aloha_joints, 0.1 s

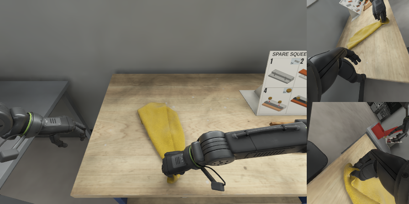R joints 82 53 -111 141 60 -40 -3, 285 -60 913, 10 1 -99, -9 100 0, 0, tips 14 28 105, 20 40 105, 5 39 105, -8 36 47, -18 35 43. L joints 116 96 -119 137 96 -54 -17, 354 262 1009, 0 0 -100, -57 82 0, 37, tips 12 -14 104, 20 -64 105, 5 -64 105, -8 -34 56, -18 -33 50. Torso joints 746. Base. Head 0 46. Camera 131 1 1418, 70 0 -72, 0 -100 0
[2.016, 1.673, -2.076, 2.386, 1.668, -0.936, -0.295, 0.46, 0.012, -0.014, 0.104, 0.020, -0.064, 0.105, 0.005, -0.064, 0.105, -0.008, -0.034, 0.056, -0.018, -0.033, 0.050, 1.428, 0.927, -1.939, 2.468, 1.056, -0.697, -0.048, 0.00, 0.014, 0.028, 0.105, 0.020, 0.040, 0.105, 0.005, 0.039, 0.105, -0.008, 0.036, 0.047, -0.018, 0.035, 0.043, 0.746, 0.000, 0.000, 0.000, -0.001, 0.798]

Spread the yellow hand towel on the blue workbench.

[1.957, 1.396, -2.103, 2.276, 1.602, -0.771, -0.134, 0.49, 0.012, -0.013, 0.104, 0.020, -0.065, 0.105, 0.005, -0.065, 0.105, -0.008, -0.034, 0.055, -0.018, -0.033, 0.049, 1.428, 0.927, -1.940, 2.466, 1.058, -0.696, -0.050, 0.00, 0.017, 0.062, 0.087, 0.014, 0.025, 0.097, 0.003, 0.025, 0.095, -0.009, 0.036, 0.047, -0.018, 0.035, 0.043, 0.746, 0.000, 0.000, 0.000, -0.002, 0.798]
